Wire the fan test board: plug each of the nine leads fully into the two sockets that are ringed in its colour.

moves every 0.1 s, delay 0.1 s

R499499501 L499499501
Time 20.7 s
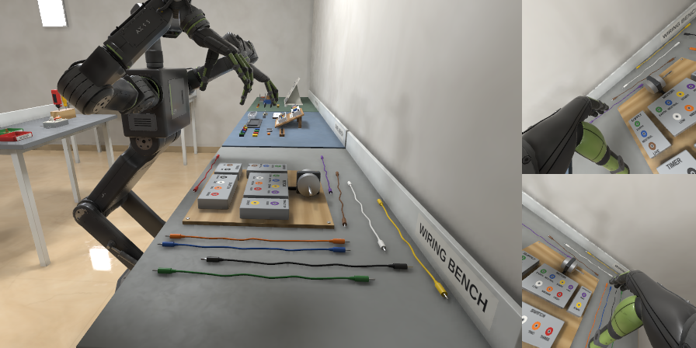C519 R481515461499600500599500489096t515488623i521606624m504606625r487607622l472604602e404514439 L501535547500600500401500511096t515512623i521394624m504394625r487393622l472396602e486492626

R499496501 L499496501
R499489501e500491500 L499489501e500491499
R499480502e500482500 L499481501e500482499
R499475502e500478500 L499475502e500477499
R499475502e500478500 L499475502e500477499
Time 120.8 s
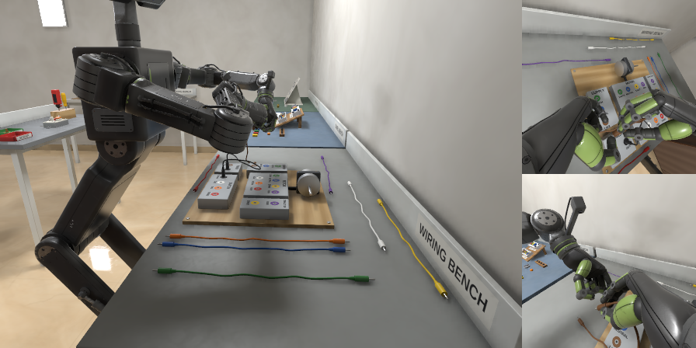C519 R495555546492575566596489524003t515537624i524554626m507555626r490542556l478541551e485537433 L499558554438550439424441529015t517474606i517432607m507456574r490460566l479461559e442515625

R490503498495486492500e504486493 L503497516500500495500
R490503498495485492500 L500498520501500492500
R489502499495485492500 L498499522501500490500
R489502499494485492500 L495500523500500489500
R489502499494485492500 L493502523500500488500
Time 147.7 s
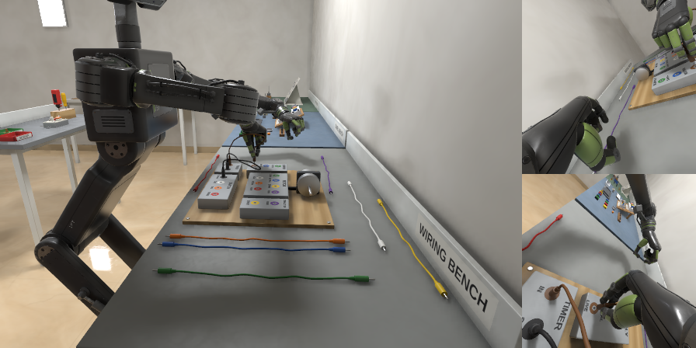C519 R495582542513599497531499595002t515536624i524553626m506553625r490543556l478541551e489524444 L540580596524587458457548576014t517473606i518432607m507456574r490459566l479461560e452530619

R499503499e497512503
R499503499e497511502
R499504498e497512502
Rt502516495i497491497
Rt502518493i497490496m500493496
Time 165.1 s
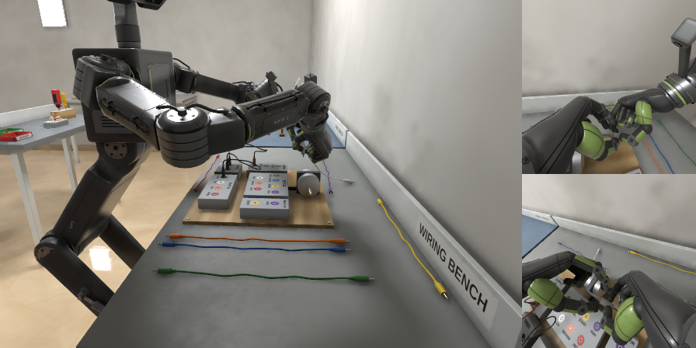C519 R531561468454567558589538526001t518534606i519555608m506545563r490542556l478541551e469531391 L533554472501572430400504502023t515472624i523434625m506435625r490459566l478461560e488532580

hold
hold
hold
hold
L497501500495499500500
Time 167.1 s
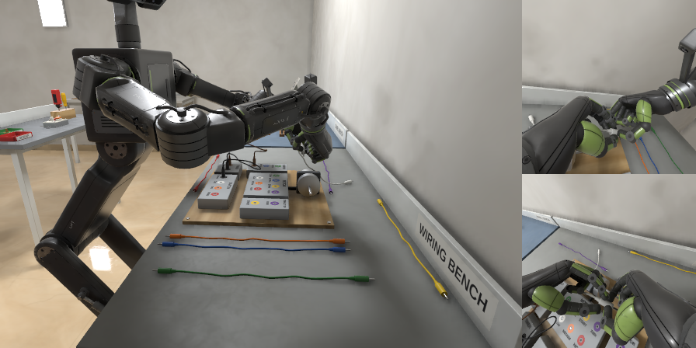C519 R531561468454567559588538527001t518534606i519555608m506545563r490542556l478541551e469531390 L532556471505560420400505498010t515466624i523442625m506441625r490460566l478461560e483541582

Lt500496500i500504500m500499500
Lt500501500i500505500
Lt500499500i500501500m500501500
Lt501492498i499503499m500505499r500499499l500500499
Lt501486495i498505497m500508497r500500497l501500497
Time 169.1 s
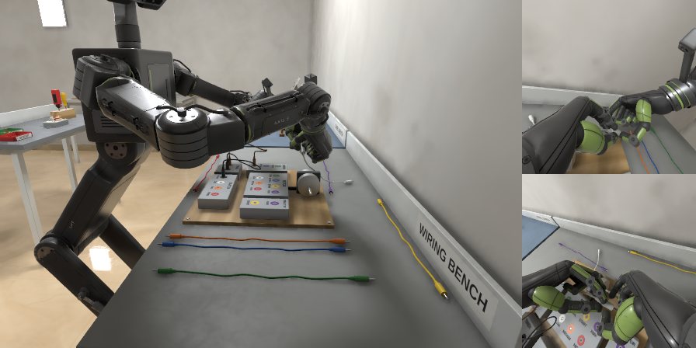C519 R531561468454566559588538527014t518525607i518566607m506543567r490541559l478540553e469531390 L532556471505560420400505498002t516462624i524447625m506444625r490459556l478459551e483541582

R500498499m500501504r500500502l500500502 Lm499510495
R501497497m500501503r500500502
R502495495r500500502l501500502 L498499501
R503493492r500500502 L497499502501499500500
R504492491r500500502l500500502 L494500507505497501500e503492502
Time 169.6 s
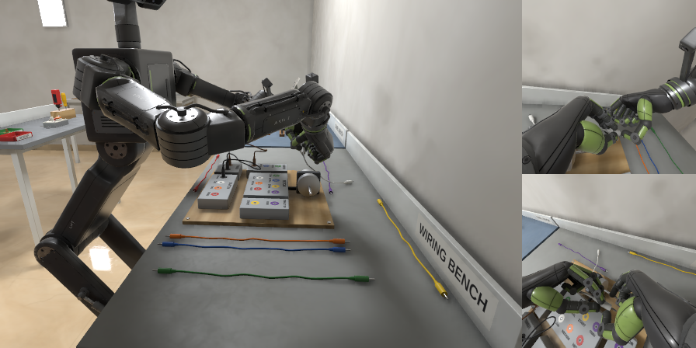C519 R532560467454566559588538527014t517526606i517568608m506543574r490540563l478540557e469531390 L532556471505560420400505498001t516462624i523447625m506444626r490457556l478458551e483541582

R504493490r500500502l500500502 L489501511509496502500
R506495489 L484502516512494502500
R509498488 L482502519514493503500
R512504488 L481501521516493503500
R514511488 L480500521517493503500
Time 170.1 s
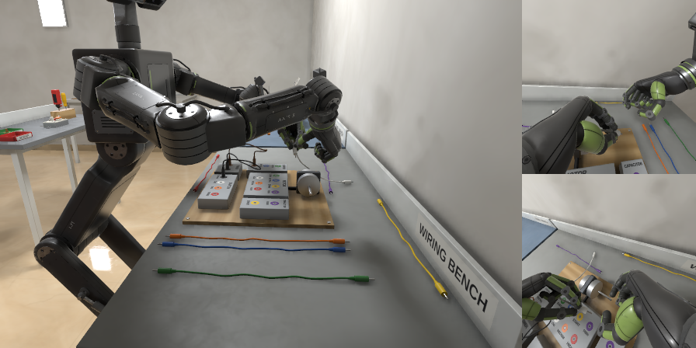C519 R536558461454566559588538526014t517526606i517568608m506543574r490540566l478539560e469529391 L526558478509573432401503490001t516462624i523447625m506444626r490457556l478458551e485537583

R515519491 L480500520517492503500
R514524495 L481500520516492504500
R513527498 L481501520516493504500e509483490
R512527499 L480502520517493503500e509485488
R511526500 L480503520517492503500e508491485
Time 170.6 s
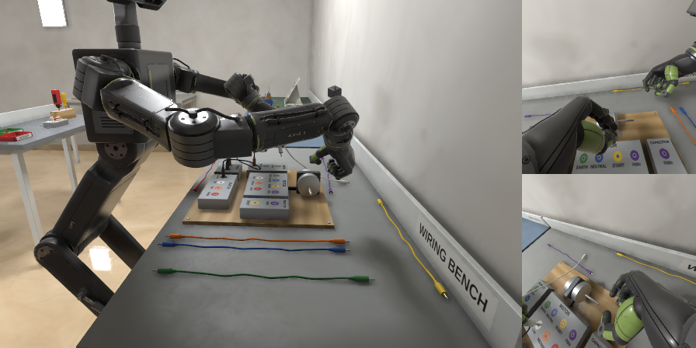C519 R544569456453566559588538527014t517526606i517568608m506543574r490540566l478539560e473533396 L516559490512590458403502476001t516462624i523447625m506444626r490457556l478458551e489529580

R511523500 L481505519516492504500e508487484
R508518499 L482508518516493504500e509477485
R505511499 L483511518517493504500e509473482
L484515516517492504500e509478481
L486518513516492503500e508483478
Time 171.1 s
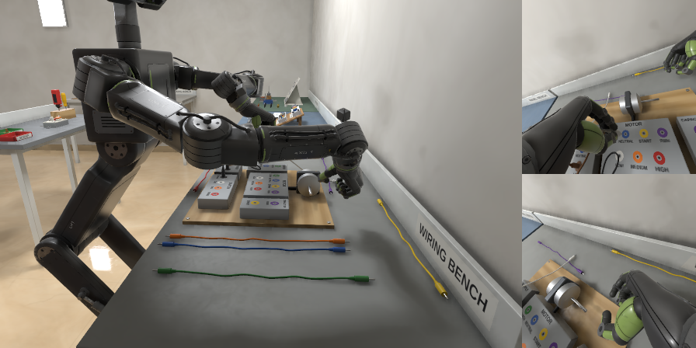C519 R550580456453566559588538527014t517526606i517568608m506543574r490540566l478539560e476536404 L506563502510599489407506464001t516462624i523447625m506444626r490457556l478458551e493520572

L490520510513494502500e505491478
L494521507510496502500e503496482
R499499501 L496523504506497502500e503497488
L498521501e502495490
L498515501e501497495
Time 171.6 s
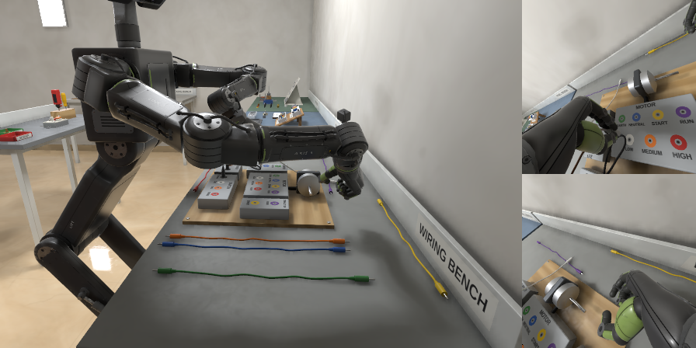C519 R550580455454567559589538526014t517526606i517568608m506543574r490540566l478539560e476536404 L502575507506599512411511456001t516462624i523447625m506444626r490457556l478458551e496515562

L499508501e501494498
Re502498502
hold
L499499500
hold
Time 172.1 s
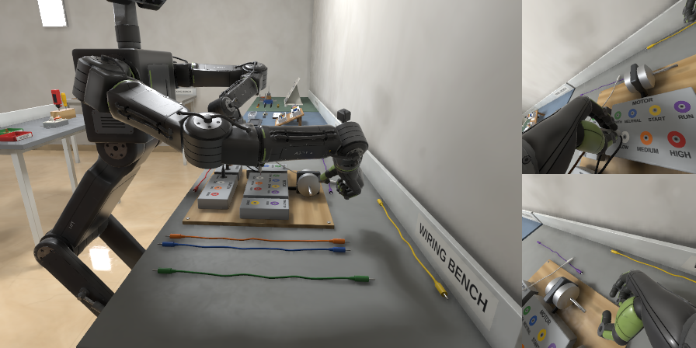C519 R550580455454567559589538526014t517526606i517568608m506543574r490540566l478539560e476535404 L502580508506599512411511456001t516462624i523447625m506444626r490457556l478458551e496512560

hold
hold
L499500500501500502500
L500502500501500504500e501494499
L501504500502500505500e501493498
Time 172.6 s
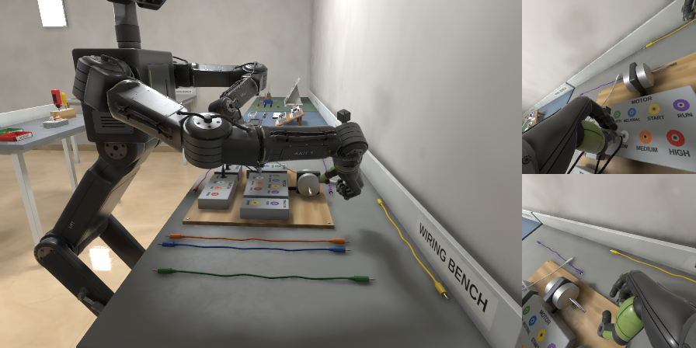C519 R550580455454567559588538526014t517526606i517568608m506543574r490540566l478539560e476535404 L501581507503599513410509456001t516462624i523447625m506444626r490457556l478458551e496513560

L501504501502500505500e500494498
L500504501501500503500e500494496
L499505501500500501500e500495496
L499504502500500501500e500494497
L499502502e500493498
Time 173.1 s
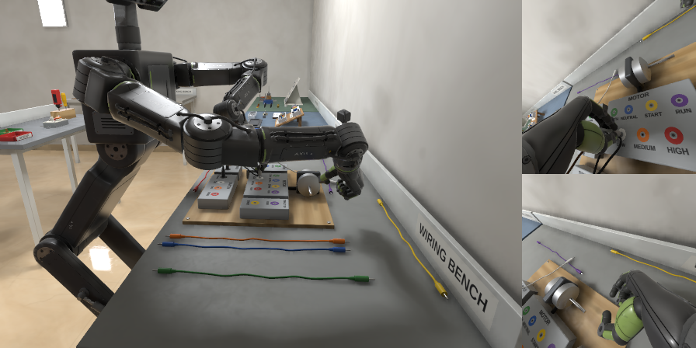C519 R550581455454567559588538527014t517526606i517568608m506543574r490540566l478539560e476536404 L502584507498599515410504456001t516462624i523447625m506444625r490457556l478458551e496509558

L499501501
hold
hold
hold
L499501501
L499502501
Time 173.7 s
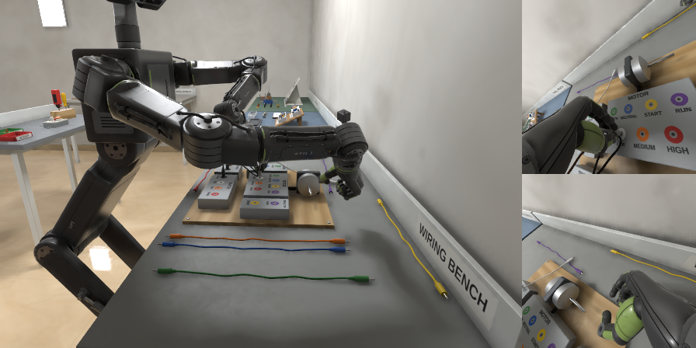C519 R550580455454567559588538526014t517526606i517568608m506543574r490540566l478539560e476535404 L502584508497599515410504456001t516462624i523447625m506444625r490457556l478458551e496507557

L498505501
R499499501 L498506502
L498506502500500501500
L498507502
L498508502
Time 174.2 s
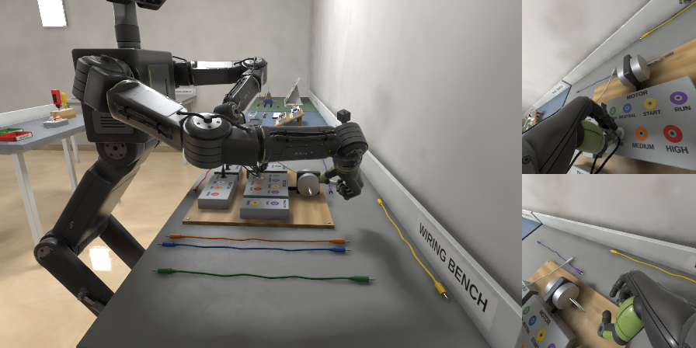C519 R550580455454567559589538527014t517526606i517568608m506543574r490540566l478539560e476535404 L502585508497599515410504457001t516461624i523448625m506444625r490457556l478458551e497508557

hold
L498505502
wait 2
Lt501485494i499506497m500508496r500500501l500500501
Lt500495498i500499499m501502498r500501502l501502502
Lt499506500i500490500m501494499r500501505l500501504
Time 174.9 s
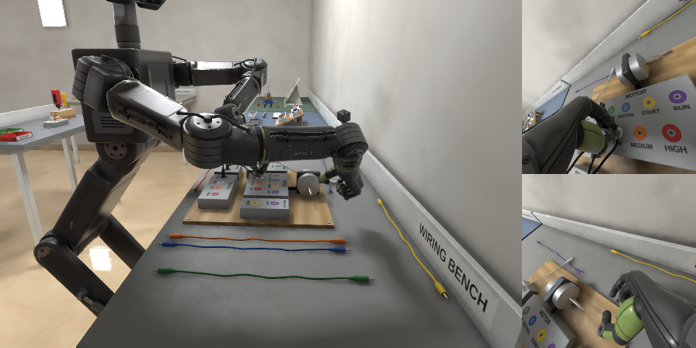C519 R550580455454567559588538527014t517526606i517568608m506543574r490540566l478539560e477535404 L502586507497599515410504457001t516461624i524448625m505444625r490457556l478458551e497509557

Lt499511501i500488501m501492500r500502505l500502505
Lt499512501i500488501m500492501r500501504l500501504
Lt500507501r500501503
Lt500502500i500498500m500499500r500500504l501500502
Lr500500504
